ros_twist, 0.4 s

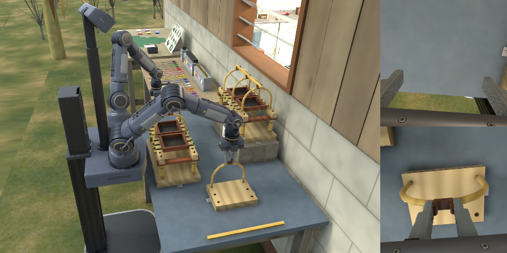R 555 -306 189, 0 1 -100, 100 0 0, 27. L 311 398 171, 0 0 -100, 1 -100 0, 110. Base. Camera 53 -1481 1093, 22 84 -50, 97 -24 1

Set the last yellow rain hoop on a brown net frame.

right_twist: {linear: {x: -0.027, y: 0.019, z: 0.127}, angular: {x: 0.00, y: 0.00, z: 0.00}}
right_gripper: {position: 0.000}
left_twist: {linear: {x: 0.000, y: 0.000, z: 0.000}, angular: {x: 0.00, y: 0.00, z: 0.00}}
left_gripper: {position: 0.110}
cmd_vel: {linear: {x: 0.000, y: 0.000}, angular: {z: 0.000}}
